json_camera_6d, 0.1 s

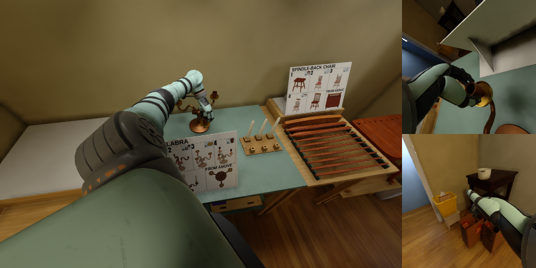R 648 656 34, 57 5 82, 65 58 -49, 0, tips 54 81 67, 19 68 88, 4 70 94. L 24 -83 829, -1 62 79, -70 -57 44, 30, tips 13 -19 105, 21 -61 105, 5 -61 105. Base. Head 54 50. Camera 786, 0 -64 -77
{"right": {"position": [0.648, 0.656, 0.034], "rotation": [0.502, -0.813, -0.297, 0.653, 0.581, -0.486], "gripper": 0.000, "thumb": [0.054, 0.081, 0.067], "index": [0.019, 0.068, 0.088], "middle": [0.004, 0.070, 0.094]}, "left": {"position": [0.024, -0.083, 0.829], "rotation": [-0.719, 0.543, -0.435, -0.695, -0.568, 0.440], "gripper": 0.030, "thumb": [0.013, -0.019, 0.105], "index": [0.021, -0.061, 0.105], "middle": [0.005, -0.061, 0.105]}, "base": [0.000, 0.000, 0.000], "head": [0.943, 0.873]}

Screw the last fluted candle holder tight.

{"right": {"position": [0.648, 0.656, 0.034], "rotation": [0.502, -0.812, -0.296, 0.653, 0.581, -0.486], "gripper": 0.000, "thumb": [0.054, 0.081, 0.067], "index": [0.019, 0.068, 0.088], "middle": [0.004, 0.070, 0.094]}, "left": {"position": [0.024, -0.083, 0.829], "rotation": [-0.719, 0.542, -0.435, -0.695, -0.569, 0.440], "gripper": 0.034, "thumb": [0.013, -0.016, 0.105], "index": [0.021, -0.062, 0.105], "middle": [0.005, -0.062, 0.106]}, "base": [0.000, 0.000, 0.000], "head": [0.942, 0.873]}
